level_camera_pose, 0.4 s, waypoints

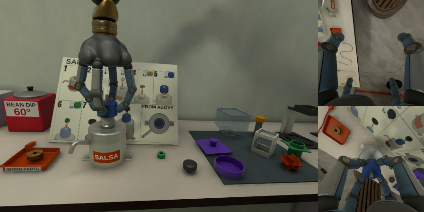R -136 133 433, 0 100 0, 100 0 -1, 47, tips 0 -32 179, 34 0 178, 0 34 179, -32 0 178. L -344 -23 79, -1 100 9, 79 6 -61, 195, tips 0 110 179, 110 0 179, 0 -110 179, -110 0 179. Base. Camera 1062, 2 28 96, 100 -7 0
R466533358500600500600500499047t500500500i500500500m500500500r500500500 L414494270499600509579506439195t500500500i500500500m500500500r500500500 B500500500

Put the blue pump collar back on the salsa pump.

R466537358500600500599500489032t500532481i458499473m501455471r541500473
